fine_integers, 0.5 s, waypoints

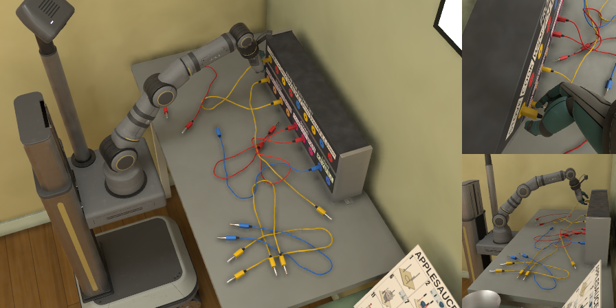R 632 135 168, 55 64 -54, -10 -59 -80, 18, tips 12 18 104, 13 61 106, 5 37 62. Base. Camera 3 -1335 1580, 20 61 -77, 94 -34 -2
63165,13463,16771,-21547,4379,-5893,1823,1234,1803,10435,1260,6102,10569,496,3669,6176,0,0,0

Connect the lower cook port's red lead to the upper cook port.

54875,8708,18146,-24125,1549,-5805,1844,1157,1783,10433,1242,6082,10568,490,3692,6213,8,4,0
